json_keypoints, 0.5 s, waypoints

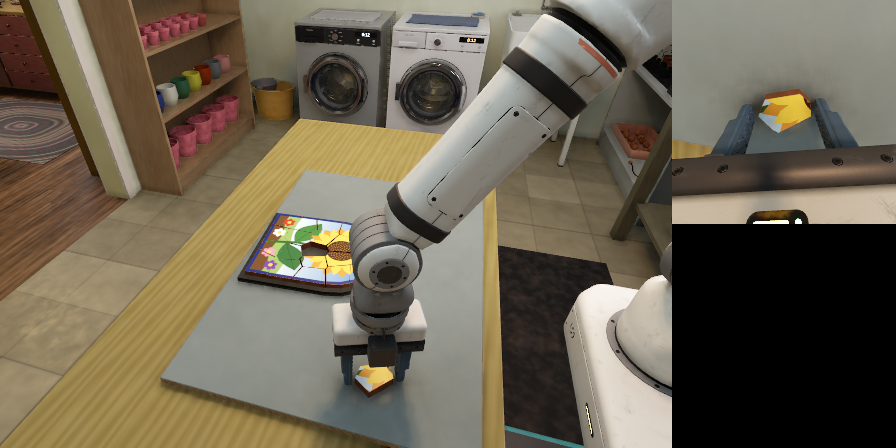R 469 177 32, 0 0 -100, -94 -35 0, 61. Camera 423 511 539, 23 -77 -60, -96 -28 -1
{"arm": {"points": [469.1, 177.4, 152.0, 507.1, 191.0, 31.9, 430.9, 162.9, 32.1]}}

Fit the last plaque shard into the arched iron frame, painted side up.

{"arm": {"points": [469.5, 177.2, 154.4, 501.9, 188.8, 34.4, 437.0, 164.8, 34.4]}}
